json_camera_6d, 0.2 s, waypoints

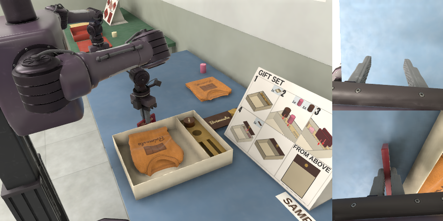R -86 40 1171, 9 84 54, 73 31 -61, 10. L -371 -271 1589, 10 84 54, 88 -33 35, 61. Base. Camera 706, -9 -84 -54
{"right": {"position": [-0.086, 0.040, 1.171], "rotation": [0.676, -0.448, 0.585, 0.731, 0.310, -0.608], "gripper": 0.010}, "left": {"position": [-0.371, -0.271, 1.589], "rotation": [-0.472, -0.435, 0.767, 0.876, -0.326, 0.355], "gripper": 0.061}, "base": [0.000, 0.000, 0.000]}

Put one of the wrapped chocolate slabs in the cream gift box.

{"right": {"position": [-0.088, 0.021, 1.158], "rotation": [0.676, -0.449, 0.584, 0.731, 0.310, -0.608], "gripper": 0.008}, "left": {"position": [-0.371, -0.271, 1.589], "rotation": [-0.472, -0.435, 0.767, 0.876, -0.326, 0.355], "gripper": 0.061}, "base": [0.000, 0.000, 0.000]}
